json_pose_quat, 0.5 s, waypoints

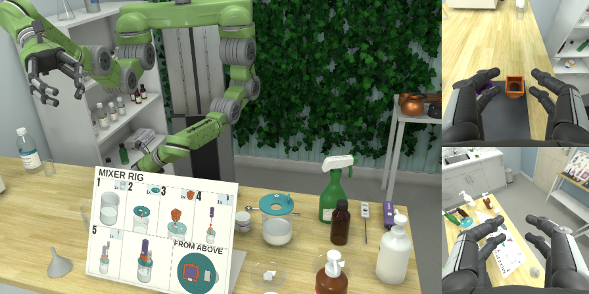R 764 -150 518, 57 58 -57, 71 -70 0, 35, tips 18 -26 147, 18 25 147, -18 26 147, -18 -26 147. L 411 -189 76, -24 -78 -57, -96 28 0, 52, tips 18 34 147, 18 -34 147, -18 -34 147, -18 34 147. Base. Camera 1507 266 769, -88 -10 -47, -8 99 -7
{"right": {"position": [0.764, -0.150, 0.518], "rotation": [0.180, -0.819, -0.341, -0.425], "gripper": 0.035, "thumb": [0.018, -0.026, 0.147], "index": [0.018, 0.025, 0.147], "middle": [-0.018, 0.026, 0.147], "ring": [-0.018, -0.026, 0.147]}, "left": {"position": [0.411, -0.189, 0.076], "rotation": [0.371, 0.531, -0.710, 0.275], "gripper": 0.052, "thumb": [0.018, 0.034, 0.147], "index": [0.018, -0.034, 0.147], "middle": [-0.018, -0.034, 0.147], "ring": [-0.018, 0.034, 0.147]}, "base": [0.000, 0.000, 0.000]}

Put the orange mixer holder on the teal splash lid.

{"right": {"position": [0.764, -0.149, 0.518], "rotation": [0.178, -0.820, -0.338, -0.426], "middle": [-0.018, 0.025, 0.147], "ring": [-0.018, -0.025, 0.147]}, "left": {"position": [0.409, -0.201, 0.067], "rotation": [0.371, 0.528, -0.712, 0.276], "thumb": [0.018, 0.035, 0.146], "middle": [-0.018, -0.034, 0.146]}}
